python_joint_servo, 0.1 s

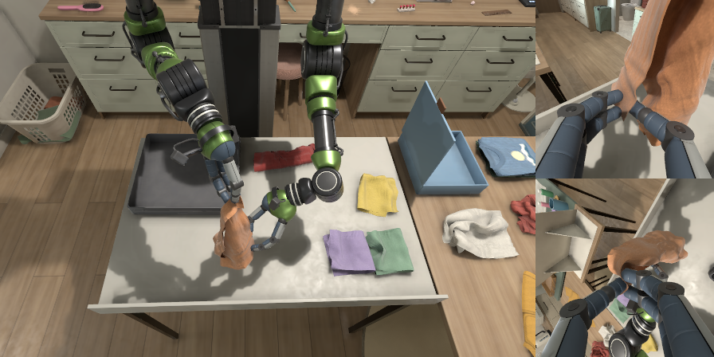R joints -25 -10 125 11 -42 162, 512 -8 332, 51 23 -83, -65 -52 -55, 0, tips 0 -7 145, 12 5 147, -12 5 146. L joints 0 -1 76 71 -79 6, 538 34 139, 67 -59 -46, -66 -75 0, 4, tips 0 11 146, 12 -11 147, -12 -10 147. Torso joints 801. Base. Camera 828 35 868, -55 5 -83, 4 100 3
right.servo_j([-0.429, -0.175, 2.188, 0.197, -0.740, 2.835])
right.gripper.move(0.000)
right.move_thumb(0.000, -0.007, 0.145)
right.move_index(0.012, 0.005, 0.147)
right.move_middle(-0.012, 0.005, 0.146)
left.servo_j([-0.008, -0.011, 1.319, 1.245, -1.386, 0.099])
left.gripper.move(0.004)
left.move_thumb(0.000, 0.011, 0.146)
left.move_index(0.012, -0.011, 0.147)
left.move_middle(-0.012, -0.010, 0.147)
torso.move(0.801)
base.move(0.000, 0.000, 0.000)

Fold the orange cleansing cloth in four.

right.move_thumb(0.000, 0.010, 0.137)
right.move_index(0.012, -0.009, 0.140)
right.move_middle(-0.012, -0.007, 0.141)
left.servo_j([-0.009, -0.012, 1.315, 1.254, -1.380, 0.094])
left.gripper.move(0.000)
left.move_thumb(0.000, 0.005, 0.146)
left.move_index(0.012, -0.005, 0.147)
left.move_middle(-0.012, -0.004, 0.147)
